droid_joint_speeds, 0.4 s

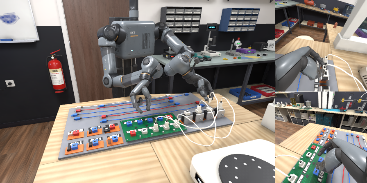R joints 11 9 -16 107 -31 -106 125, 553 -299 85, 55 -4 -83, -26 -96 -13, 10, tips 17 28 123, 25 65 125, 6 44 75, -13 40 67. L joints 58 16 -65 79 16 -98 172, 679 -2 105, 67 -23 -70, -6 -97 25, 0, tips 14 -35 123, 24 -58 124, 6 -45 63, -14 -43 56. Torso joints 690. Base. Camera 1033 -676 444, -74 53 -41, 58 81 -1

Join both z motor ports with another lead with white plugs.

[-0.11, 0.14, -0.01, 0.19, 0.11, 0.01, -0.40, 0.89, 0.000, 0.000, 0.000, 0.000, 0.000, 0.000, 0.000, 0.000, 0.000, 0.000, 0.000, 0.000, -0.03, -0.02, -0.02, -0.01, -0.02, 0.02, 0.02, 1.00, 0.000, 0.000, 0.000, 0.000, 0.000, 0.000, 0.000, 0.000, 0.000, 0.000, 0.000, 0.000, 0.000, 0.000, 0.000, 0.000]
